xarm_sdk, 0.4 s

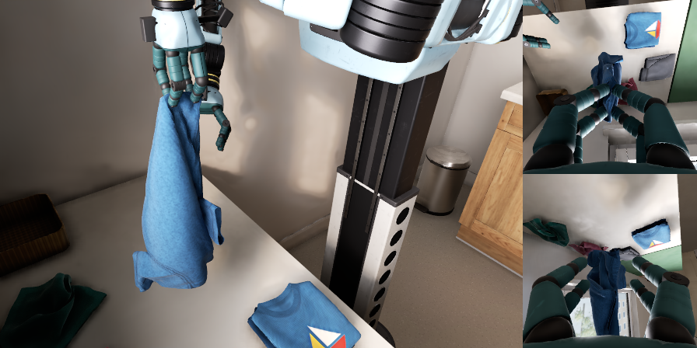R 335 -196 296, 43 55 -71, -79 62 0, 59, tips 19 -38 131, 19 38 131, -19 38 131, -19 -38 131. L 465 -20 507, 0 1 -100, 9 100 1, 0, tips 18 9 128, 19 -7 128, -19 -9 129, -19 7 128. Base. Camera 728 520 759, -51 -65 -56, -79 61 3
right.set_servo_cartesian([335.1, -195.7, 295.9, -179.9, 44.7, -128.1])
right.set_gripper_position(451)
right.move_thumb(18.6, -37.7, 130.8)
right.move_index(18.6, 37.8, 131.0)
right.move_middle(-18.6, 37.8, 131.0)
right.move_ring(-18.6, -37.7, 131.0)
left.set_servo_cartesian([464.8, -20.3, 506.8, 179.6, 0.1, 174.6])
left.set_gripper_position(0)
left.move_thumb(17.8, 9.1, 128.5)
left.move_index(18.6, -7.1, 128.2)
left.move_middle(-18.6, -8.9, 128.6)
left.move_ring(-18.6, 7.1, 128.3)
base.move(0.0, 0.0, 0.0)

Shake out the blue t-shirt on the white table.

right.set_servo_cartesian([335.1, -195.9, 296.1, -179.9, 44.7, -128.1])
right.set_gripper_position(455)
right.move_thumb(18.6, -38.0, 130.7)
right.move_index(18.6, 38.2, 131.0)
right.move_middle(-18.6, 38.2, 131.0)
right.move_ring(-18.6, -38.1, 131.0)
left.set_servo_cartesian([464.8, -20.3, 506.9, 179.6, 0.1, 174.7])
left.move_thumb(18.6, -7.6, 119.6)
left.move_index(18.6, 18.2, 112.4)
left.move_middle(-18.6, 17.6, 111.7)
left.move_ring(-18.6, -18.6, 111.5)
base.move(-0.1, -0.1, 0.0)
